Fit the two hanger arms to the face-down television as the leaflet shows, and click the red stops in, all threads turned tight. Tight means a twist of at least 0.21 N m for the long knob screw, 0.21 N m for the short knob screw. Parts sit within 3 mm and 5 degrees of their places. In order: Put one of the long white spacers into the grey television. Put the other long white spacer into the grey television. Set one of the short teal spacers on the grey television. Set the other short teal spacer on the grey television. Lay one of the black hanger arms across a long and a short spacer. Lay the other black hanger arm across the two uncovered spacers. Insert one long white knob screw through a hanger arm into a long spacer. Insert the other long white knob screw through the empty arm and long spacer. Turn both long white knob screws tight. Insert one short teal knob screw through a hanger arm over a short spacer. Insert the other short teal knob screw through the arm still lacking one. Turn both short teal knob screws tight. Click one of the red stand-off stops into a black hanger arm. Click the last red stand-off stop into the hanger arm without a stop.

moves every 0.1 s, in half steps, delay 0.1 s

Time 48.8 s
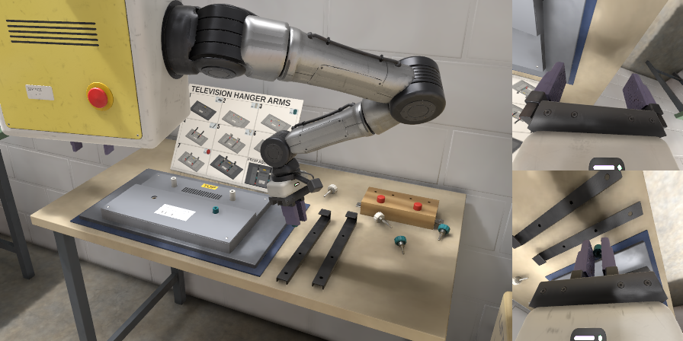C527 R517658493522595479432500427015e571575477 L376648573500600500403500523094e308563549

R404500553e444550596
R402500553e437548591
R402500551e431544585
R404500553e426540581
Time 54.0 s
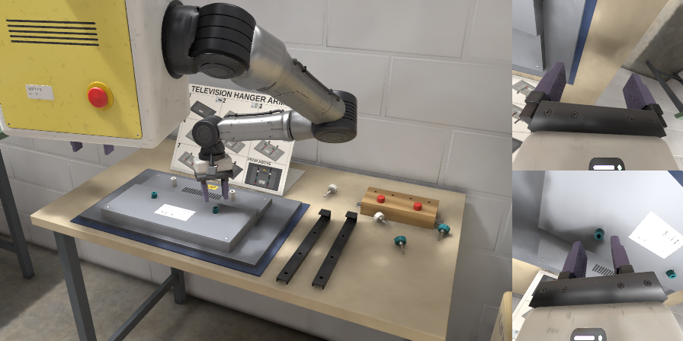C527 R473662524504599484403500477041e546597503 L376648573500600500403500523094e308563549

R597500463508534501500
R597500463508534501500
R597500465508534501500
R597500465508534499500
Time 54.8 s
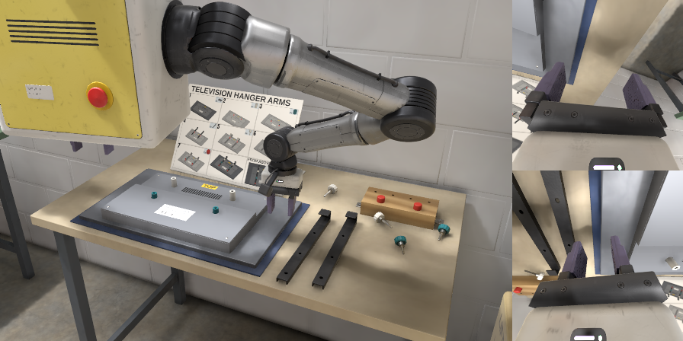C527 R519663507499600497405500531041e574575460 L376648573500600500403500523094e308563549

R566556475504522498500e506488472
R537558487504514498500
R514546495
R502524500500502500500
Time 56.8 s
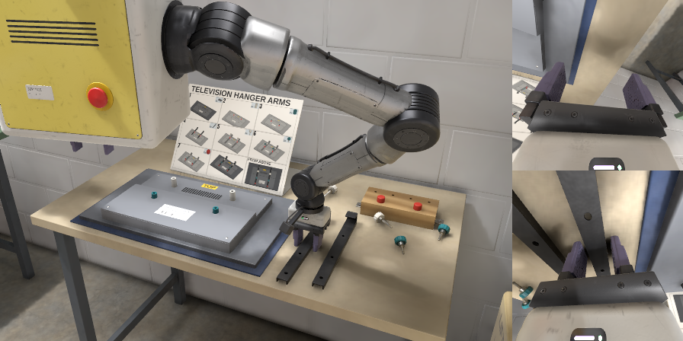C527 R531684502500600500411500545040e572581459 L376648573500600500403500523094e308563549

hold
hold
hold
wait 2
R500480500
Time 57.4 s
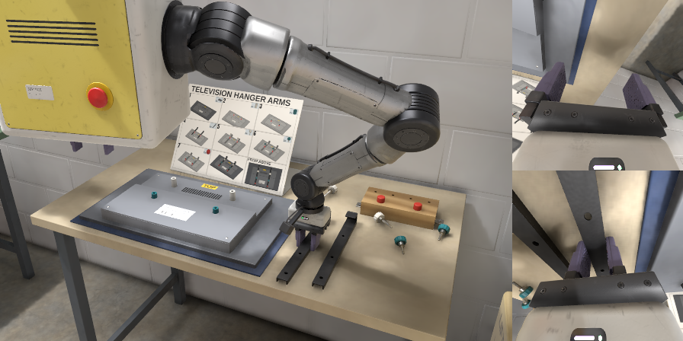C527 R531684502500600500411500545028e572581459 L376648573500600500403500523094e308563549

R498454502
R487428509
R475414516500498500500
R452422528
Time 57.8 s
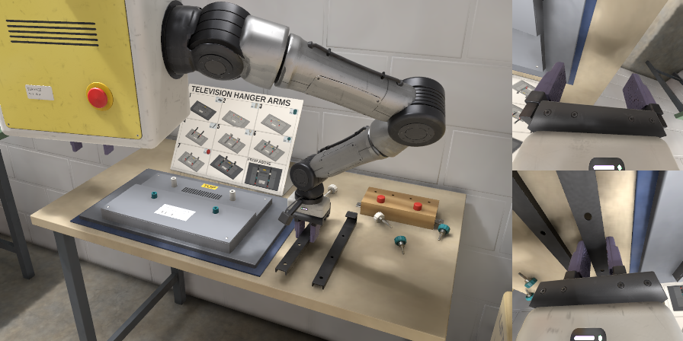C527 R529672503500600500411500545028e574575457 L376648573500600500403500523094e308563549

R431442541e491514541
R416470550500498500500e479538563
R410488553e468552574
R408498553e460556577
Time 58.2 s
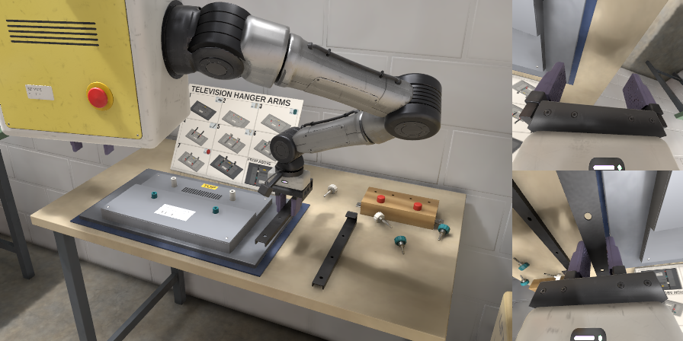C527 R514662512500600500410500544028e570582469 L376648573500600500403500523094e308563549

R408498553500498500500
R410498555
R410498553502498502500
R412500551502498502500
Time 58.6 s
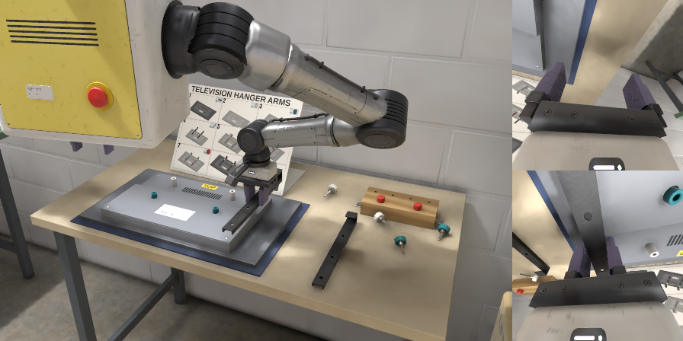C527 R493662525500600500410500543028e559594486 L376647573500600500403500523094e308563549

R418500548e438534569
R435502539500498500500e448524556
R458502527e463516535
R479502510e481508515
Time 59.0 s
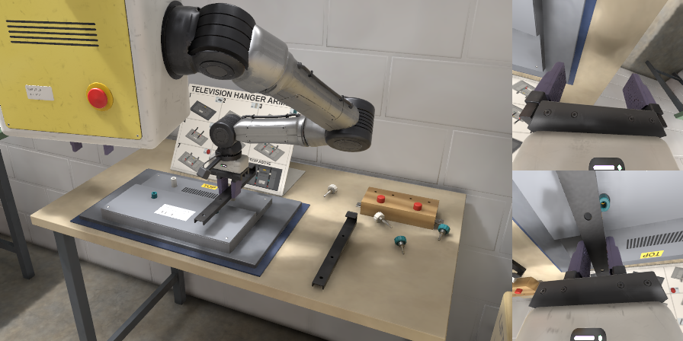C527 R477663534500600500409500541028e548600498 L376647573500600500403500523094e308563549

Re494502504
hold
hold
R500510500
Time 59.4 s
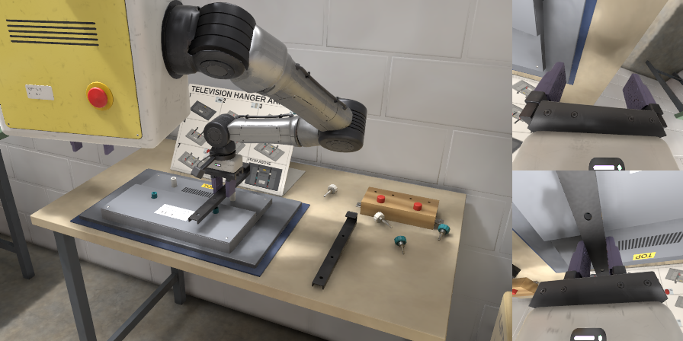C527 R476663535500600500409500542028e547600498 L376648573500600500403500523094e308563549

R500522500
R500524498
R500516500
R500510502
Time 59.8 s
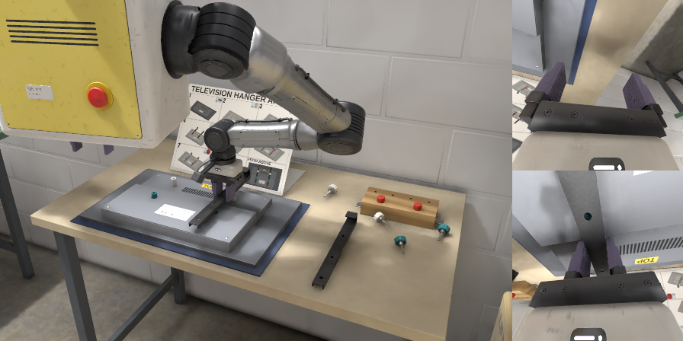C527 R476667535500600500409500542028e546601498 L376648573500600500403500523094e308563549

R500508502
hold
hold
hold
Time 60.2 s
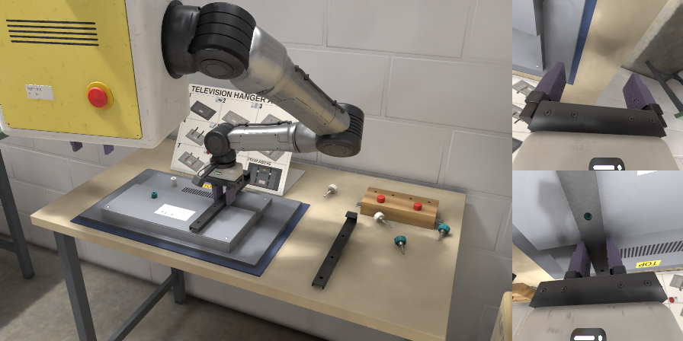C527 R476669535500600500409500541028e546602497 L376648573500600500403500523094e308563549

R500500500500502500513
hold
hold
hold
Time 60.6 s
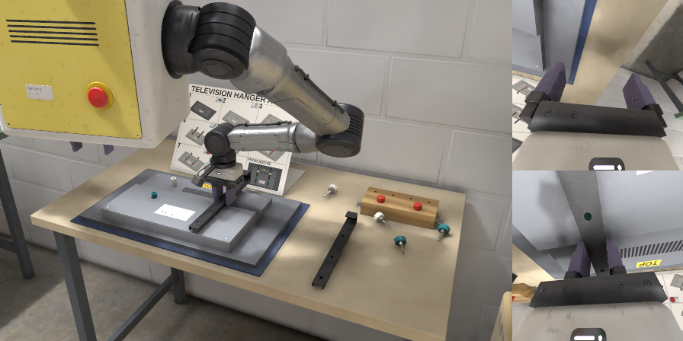C527 R476669535500600500409500542030e545602497 L376648573500600500403500523094e308563549

hold
hold
hold
hold
R504480498
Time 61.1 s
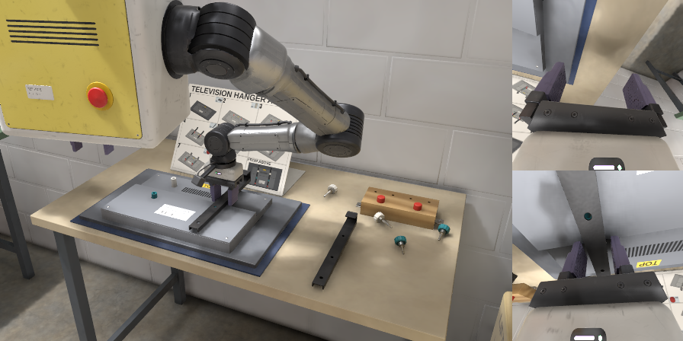C527 R476669535500600500409500542041e545602497 L376648573500600500403500523094e308563549

R510462495
R537454483
R565456469e559456464
R583472460e568448449
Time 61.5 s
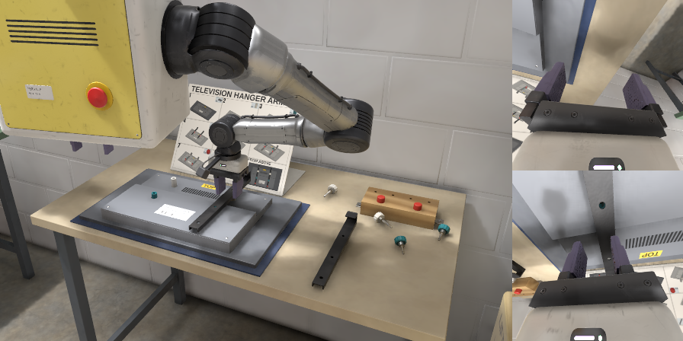C527 R483660531500600500409500542041e554596493 L376648573500600500403500523094e308563549

R589488459
R592498455498498500500
R592500455
R594500457
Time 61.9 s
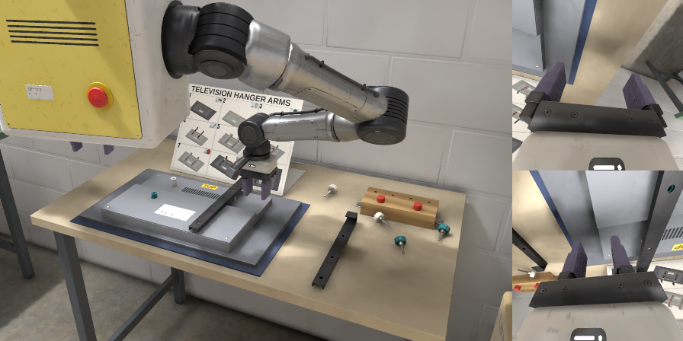C527 R503659521500600499409500541041e567585477 L376648573500600500403500523094e308563549

R594500457
R594500455
R592500455
R594500457
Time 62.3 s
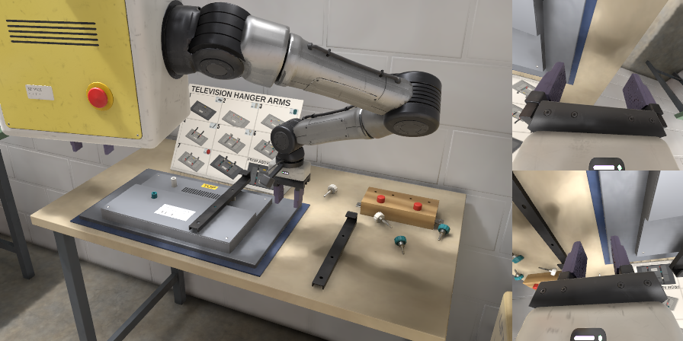C527 R524659511500600499409500542041e575573461 L376648573500600500403500523094e308563549

R592504457
R590514457
R583528460
R567550467
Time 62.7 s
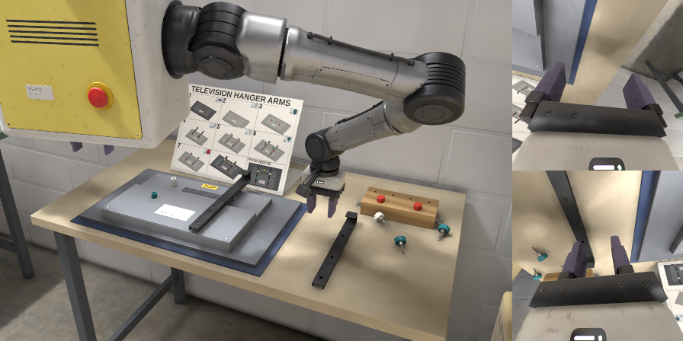C527 R541661503500600499409500542041e577565451 L376648573500600500403500523094e308563549

R548568478502500498500
R525564490e495526516
R508548497500498500500e494524520
R502522500
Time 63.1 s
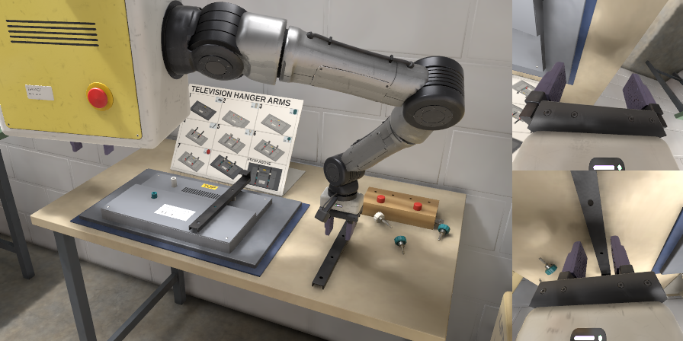C527 R550675499500600500409500541041e576567451 L376647573500600500403500523094e308563549

hold
R500500498
R500500500
R500502500
R500518500500502500500
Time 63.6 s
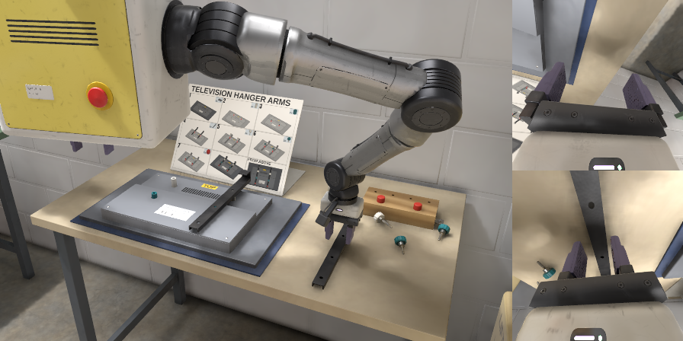C527 R550676498500600500409500541041e576568451 L376648573500600500403500523094e308563549

R498536500
R498540500
R498532500
R500516500
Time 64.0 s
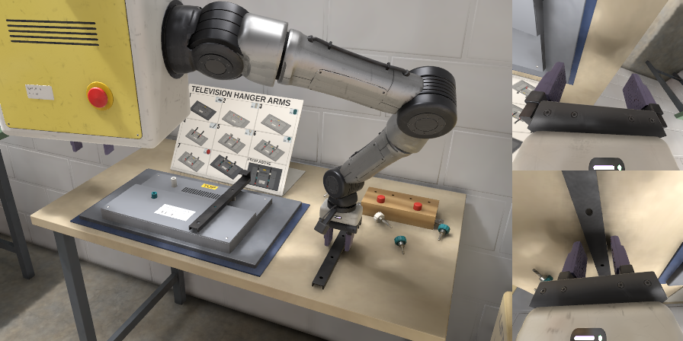C527 R550683498500600500409500542041e575573454 L376647573500600500403500523094e308563549

hold
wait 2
R500500500500500500460
hold
hold
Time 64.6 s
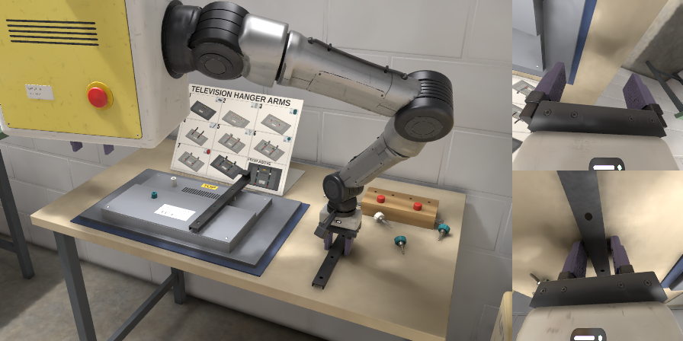C527 R550684498500600500409500542041e575573454 L376648573500600500403500523094e308563549

hold
hold
hold
hold
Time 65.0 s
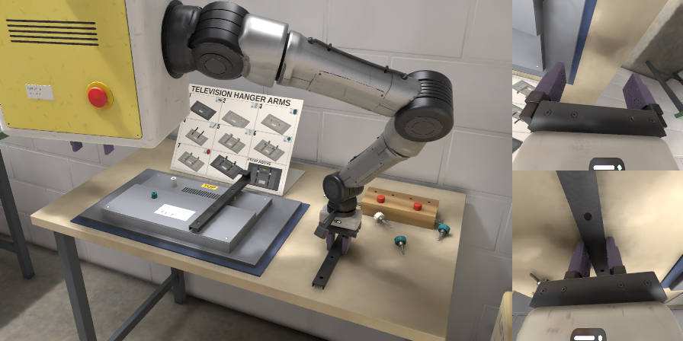C527 R550684498500600500409500542028e575573454 L376648573500600500403500523094e308563549

hold
R500480500
R498456500
R496428504
R489408507
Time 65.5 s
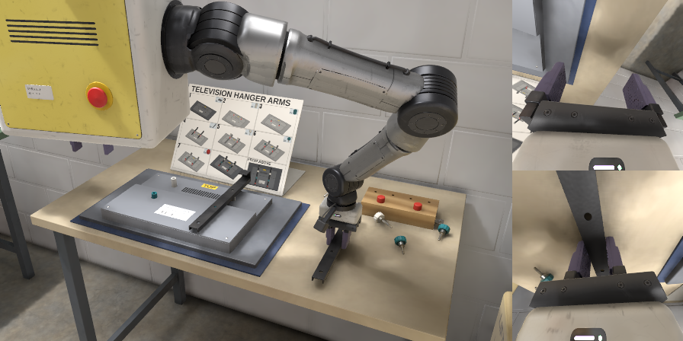C527 R549675498500600500409500542028e576568451 L376648573500600500403500523094e308563549

R473402514
R456412521
R435438531
R419462540
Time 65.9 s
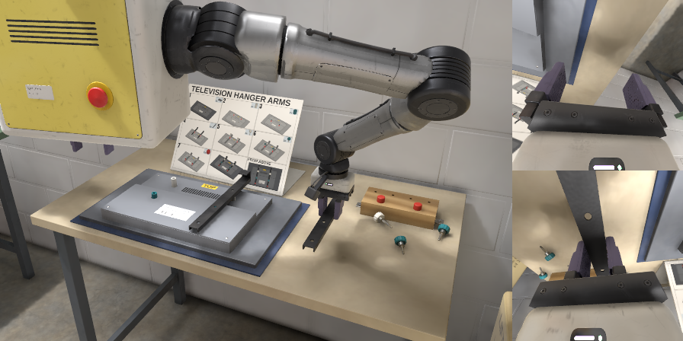C527 R540657503500600500409500542028e577562449 L376648573500600500403500523094e308563549

R408482545e491542560
R406494545
R406498545
R404500543
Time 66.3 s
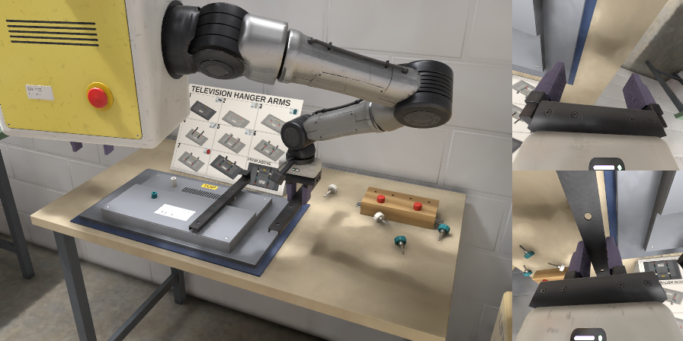C527 R520655513500600500409500542028e574573463 L376647573500600500403500523094e308563549

R406498543
R406498545
R406498545
R406498545e446548580
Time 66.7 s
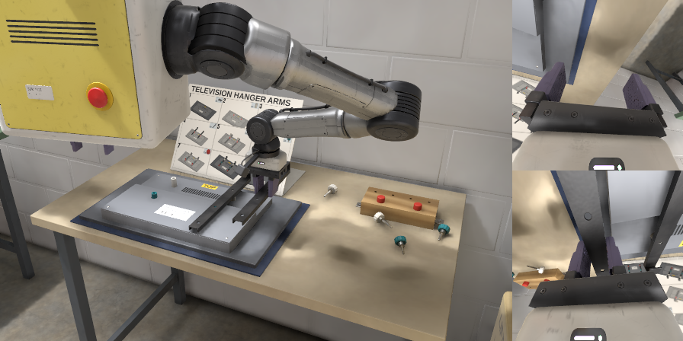C527 R499655523500600500409500542028e565587480 L376647573500600500403500523094e308563549

R406498545e440544582
R406498543e436542575
R406498543e430538573
R406498545e424534570
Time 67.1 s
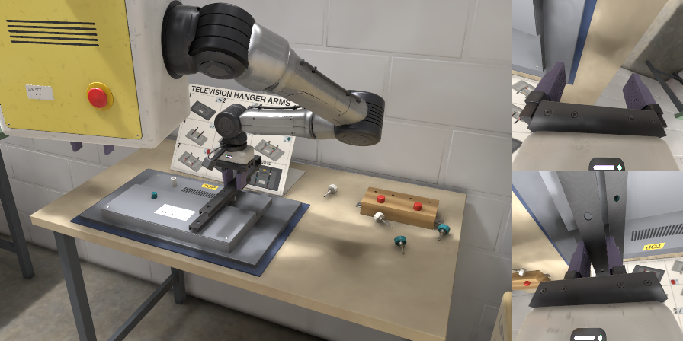C527 R481655531500600500409500542028e555594493 L376648573500600500403500523094e308563549

R406498545e421530566
R406496543e419524562
R406496543e415520558
R406498545e414516554
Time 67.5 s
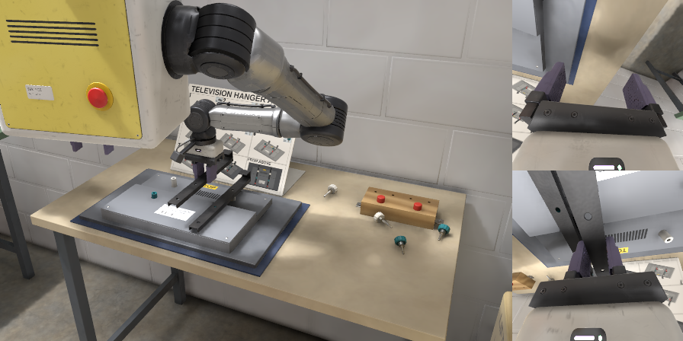C527 R458655543500600500409500542028e533602511 L376647573500600500403500523094e308563549

R406500543e412512549
R409502541e410508543
R413514539e411508533
R423526536e418510524
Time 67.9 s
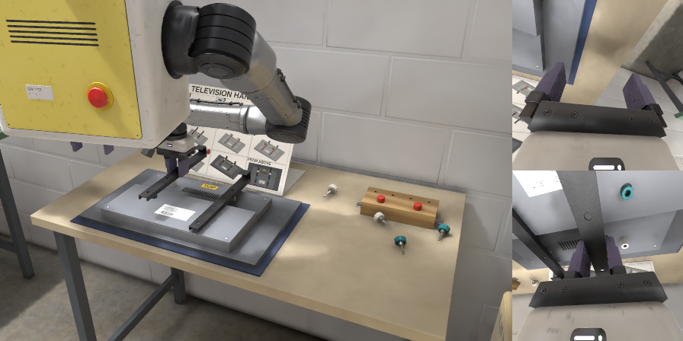C527 R438657552500600500409500542028e513604521 L376647573500600500403500523094e308563549

R450534524e443512510
R477534512e470510500
R496522504
hold
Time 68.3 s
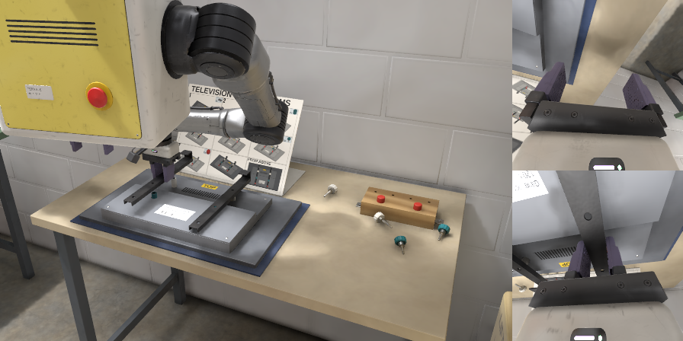C527 R430663556500600500409500542028e504606522 L376647573500600500403500523094e308563549

hold
hold
R500510500
R500522500
R500522500
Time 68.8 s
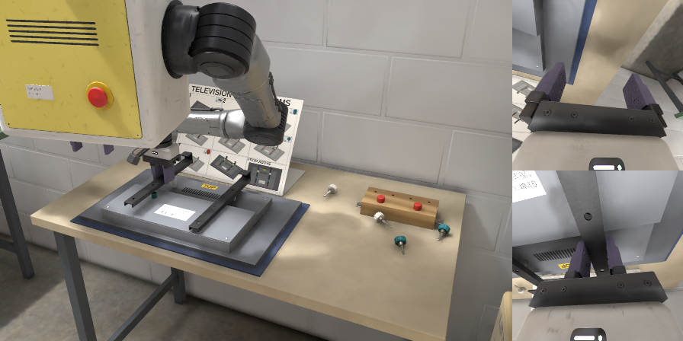C527 R430665556500600500409500542028e504607522 L376648573500600500403500523094e308563549

R500516500
R500512500
R500508500
R500504500
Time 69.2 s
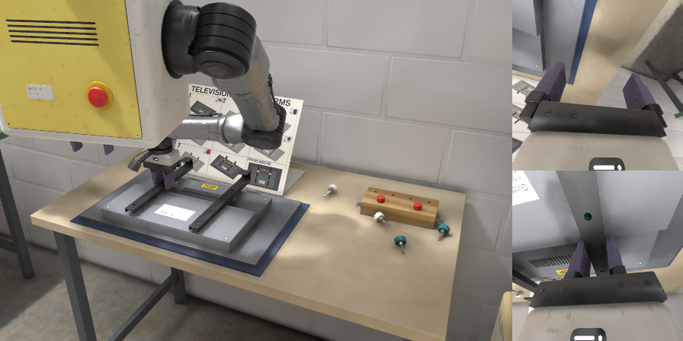C527 R430669556500600500409500541028e503608521 L376648573500600500403500523094e308563549

hold
hold
R500500500500500500513
hold
hold
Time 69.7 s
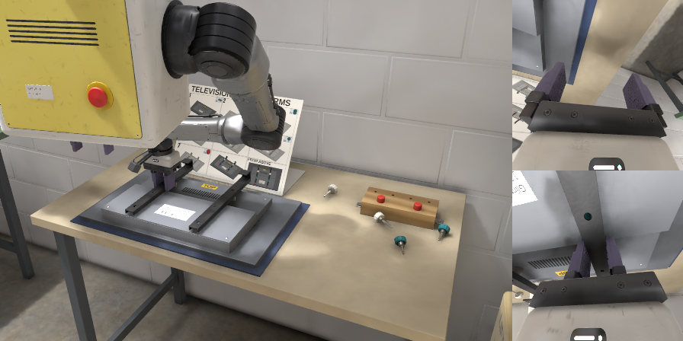C527 R430669556500600500409500541028e503608521 L376648573500600500403500523094e308563549

hold
hold
hold
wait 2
R502478500500500500485
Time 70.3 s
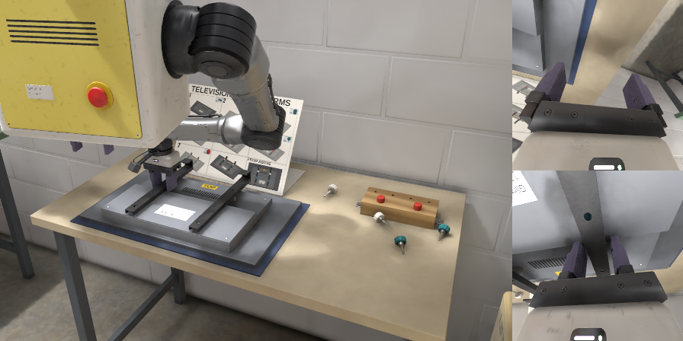C527 R430669556500600500409500541041e503608521 L376648573500600500403500523094e308563549

R508454501
R534436505
R560432507500502500500e564468507
R586452507498504500500e581470496
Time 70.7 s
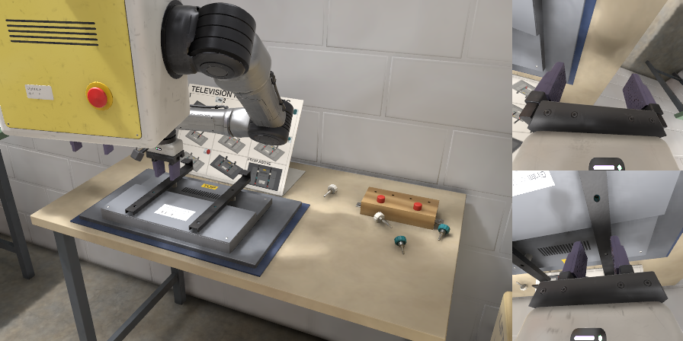C527 R437657556500600500409500542031e511604522 L376647573500600500403500523094e308563549

R604476508498504500500e588476481
R610492506500504500500e589480471
R610498508500506500500e585478466
R610502510
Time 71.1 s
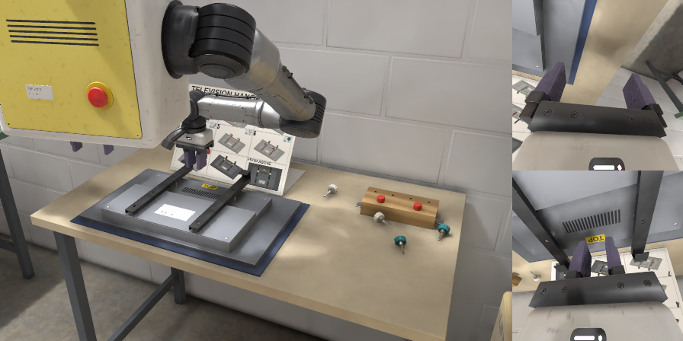C527 R461654558500600500411500545026e531599516 L376648573500600500403500523094e308563549

R610500510500504500500
R610500508500506500500
R610502506
R610502508500504498500e559468460
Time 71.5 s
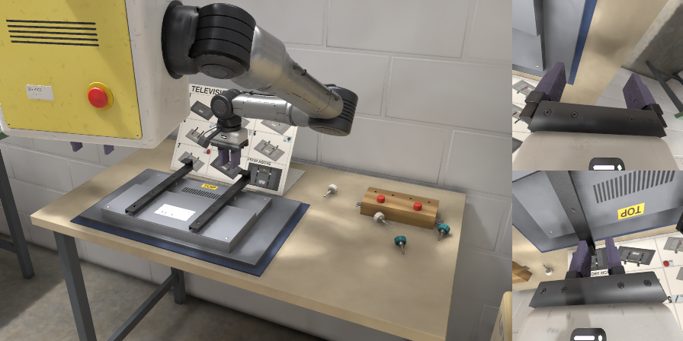C527 R482654559499600500412499548026e543595509 L376647573500600500403500523094e308563549

R610500508500506498500
R610498510500506500500
R610500508500504500500
R610502508500504500500
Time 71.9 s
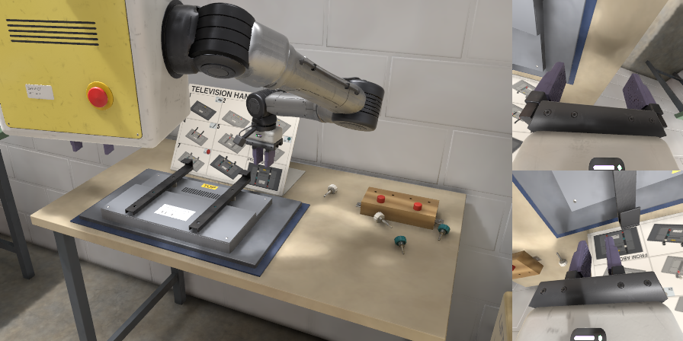C527 R509654561500600500414500551026e557587497 L376648573500600500403500523094e308563549

R608500508500504500500
R610500508500504500500
R610504508500506498500e526474478
R606518508500506498500
